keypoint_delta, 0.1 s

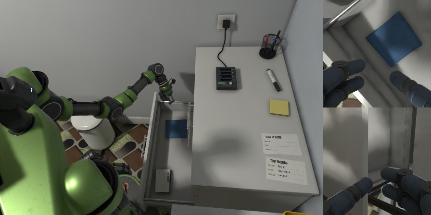R -319 1223 486, 79 61 6, 61 -79 5, 10, tips 0 -14 146, 12 13 147, -12 13 147. L -93 1201 927, -2 100 2, 69 2 -72, 29, tips 0 24 145, 12 -23 146, -12 -23 146. Camera 1480, -9 81 59, 99 11 0

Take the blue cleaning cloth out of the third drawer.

R500528500503495500497502499t500500500i500500499m500500499 L500528500503499496497499503t500500500i500500500m500500500
